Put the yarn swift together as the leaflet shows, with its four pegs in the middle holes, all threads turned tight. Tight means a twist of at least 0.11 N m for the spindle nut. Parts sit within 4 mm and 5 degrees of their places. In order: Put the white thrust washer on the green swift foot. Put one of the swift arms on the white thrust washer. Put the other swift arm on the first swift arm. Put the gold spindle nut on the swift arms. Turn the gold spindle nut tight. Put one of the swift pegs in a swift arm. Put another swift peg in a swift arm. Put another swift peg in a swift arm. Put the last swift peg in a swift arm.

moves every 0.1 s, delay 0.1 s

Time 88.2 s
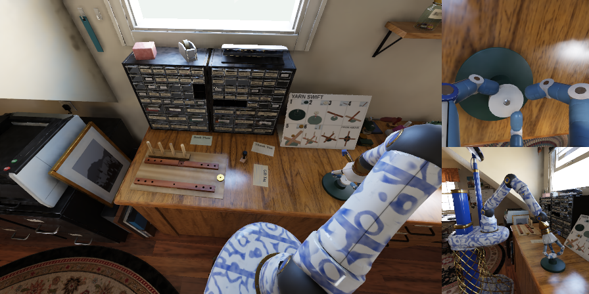C551 R644677346529593522592479468041t500467633i520511630m474517632e585558297

hold
hold
hold
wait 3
R500501501
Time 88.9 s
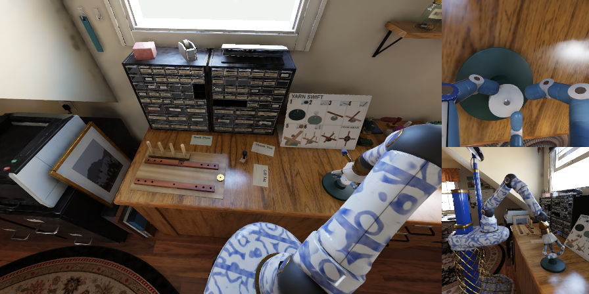C551 R644677346529593522592479468041t500468633i520511630m474517632e585558297

R500502501
R500502501
R499502501
R499502500
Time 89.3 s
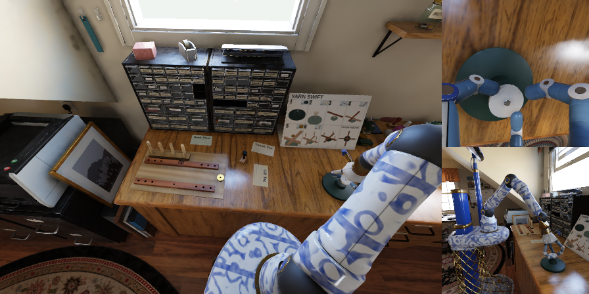C551 R644677346529593522592479468041t500468633i520511630m474517632e585558297

R500501499
hold
R501499498
hold
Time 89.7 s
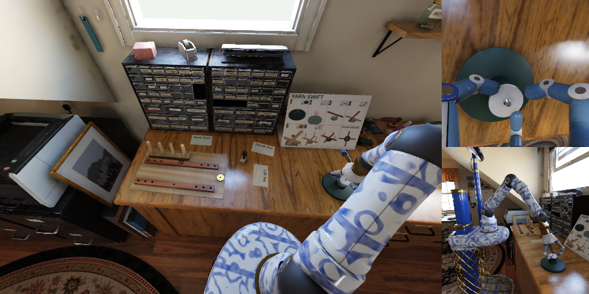C551 R644678346529593522592479468042t500467633i520511630m473517633e585558297

R502500499
R502500500
R501500501
hold
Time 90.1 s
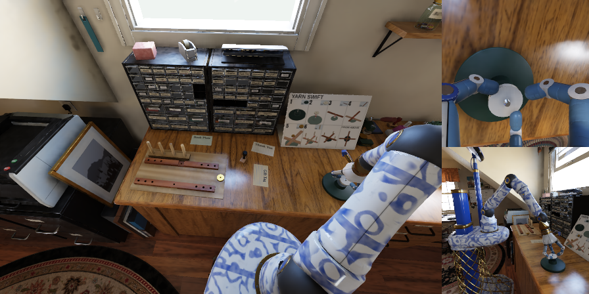C551 R644678346529593522592479468042t500467634i520511630m473516633e585558297

R500499501
R499499501
hold
R499500500
